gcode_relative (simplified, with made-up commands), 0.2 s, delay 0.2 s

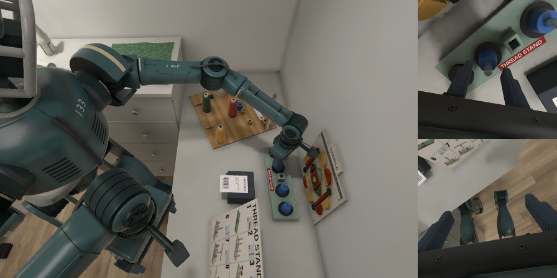R 399 -99 373, 0 0 -100, 0 -100 0, 110. L 596 352 85, 0 0 -100, -46 -89 0, 43. Base. Camera 553 -143 858, -26 51 -82, 91 41 -4

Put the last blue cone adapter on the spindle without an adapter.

T2 G91 G1 X-35.8 Y21.3 Z19.0 A-0.2 B0.2 C13.3 S48.0
